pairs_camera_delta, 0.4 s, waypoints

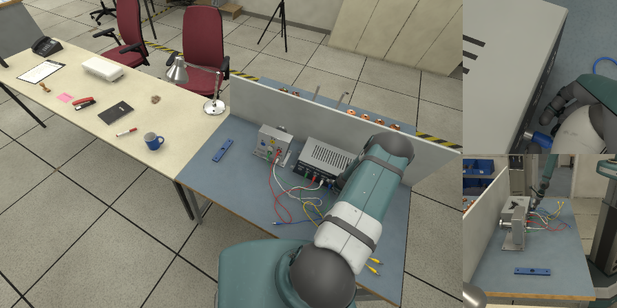R 503 160 1072, -24 -9 97, 66 71 23, 14, tips 17 26 106, 18 67 108, 6 43 72. Base. Camera 1010, 0 -59 -81

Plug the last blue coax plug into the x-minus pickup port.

position x=-20 y=+23 z=-54 rotation rx=+0.1 ry=+0.3 rz=-0.4 grip=-2 thumb thumb_x=+0 thumb_y=+1 thumb_z=+0 index index_x=+0 index_y=+0 index_z=+0 middle middle_x=+0 middle_y=+1 middle_z=+2 | base forward=+0 left=+0 turn_left=+0.0
